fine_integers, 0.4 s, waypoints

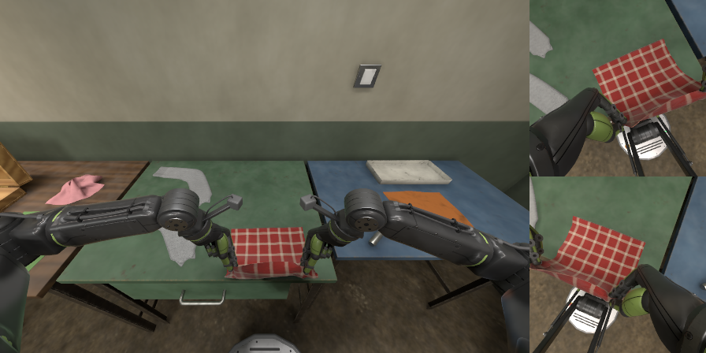R 299 -108 935, -56 35 -75, 80 0 -60, 0, tips 16 38 125, 23 49 125, 7 48 126, -10 43 56, -22 41 51. L 304 86 934, -54 -34 -77, -81 -4 58, 0, tips 12 -41 122, 24 -46 124, 6 -56 123, -10 -43 56, -22 -42 50. Base. Head 0 41. Camera 107 0 1411, 75 0 -66, 0 -100 0
29863,-10829,93539,-18279,-16152,2592,0,1559,3786,12510,2350,4914,12535,693,4829,12564,-968,4268,5600,-2171,4150,5096,30366,8632,93354,18712,-16101,-2630,0,1154,-4124,12239,2352,-4622,12434,618,-5622,12251,-1012,-4337,5585,-2198,-4184,5047,0,0,0,-2,7152

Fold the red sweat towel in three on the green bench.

35316,-10791,91894,-19758,-16200,-92,28,1690,5569,11889,2076,4011,12199,563,4100,12186,-977,4289,5585,-2105,4066,5171,35769,8739,91731,19931,-16063,122,0,1594,-4884,11988,2093,-3890,12129,609,-5538,12231,-1059,-4307,5558,-2146,-4152,5069,-1,-3,-1,3,7153
